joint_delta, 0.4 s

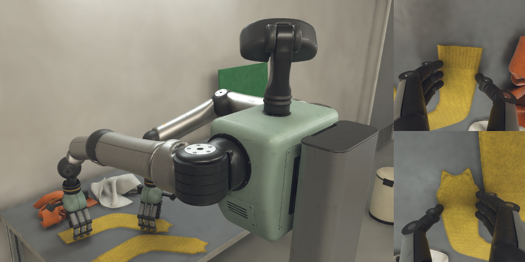R joints 90 7 -115 79 -64 6 46, 543 -12 23, -2 3 -100, -46 89 3, 62, tips 0 -40 145, 23 40 147, 0 40 147, -23 39 147. L joints 87 5 -132 32 -63 34 -59, 693 210 21, -3 0 -100, 100 -9 -3, 62, tips 0 40 145, 23 -39 147, 0 -39 146, -23 -39 146. Torso joints 745. Base. Camera -421 766 814, 65 -68 -34, -72 -70 2

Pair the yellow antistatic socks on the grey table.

R497498498496502499498499t500501500i500499500m500499500r500499500 L497500501500503498501501t500500500i500500500m500500500r500500500
